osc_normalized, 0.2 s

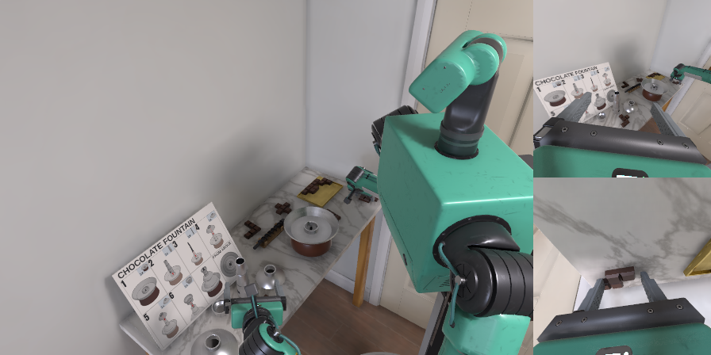R -18 -728 23, -34 -41 -84, 78 -62 -1, 67. L 482 24 389, 10 -95 -29, -99 -7 -11, 110. Base. Camera 434 638 1163, -1 -81 -59, -100 5 -5

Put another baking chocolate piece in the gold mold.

[0.000, 0.000, 0.000, 0.000, 0.000, 0.000, 0.17, 0.000, 0.000, 0.000, 0.000, 0.000, 0.000, -1.00, 0.000, 0.000, 0.000]
